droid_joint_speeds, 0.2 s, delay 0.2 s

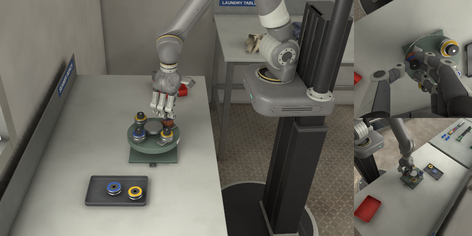R joints -11 17 -1 126 -8 42 -64, 480 80 140, 2 3 -100, 49 87 3, 22, tips 0 -20 176, 30 13 176, 0 26 179, -30 13 177. Torso joints 824. Camera 547 1301 949, -7 -82 -57, -100 7 2

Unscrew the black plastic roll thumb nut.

[0.38, 0.04, 0.42, -0.07, -0.25, 0.11, -1.76, 0.96, 0.000, 0.000, 0.000, 0.000, 0.000, 0.000, 0.000, 0.000, 0.000, 0.000, 0.000, 0.000, 0.000]
